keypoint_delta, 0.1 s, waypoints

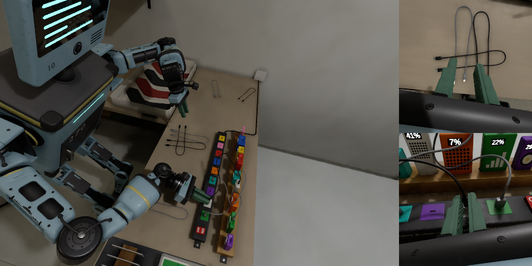R 95 718 303, 89 35 -30, -24 -20 -95, 9. L -16 597 674, 30 95 -9, -33 1 -95, 26. Base. Camera 767, 7 73 68, 100 -9 0

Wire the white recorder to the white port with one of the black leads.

R498508505502493494506498512 L501500500500501500500501500 B500500500
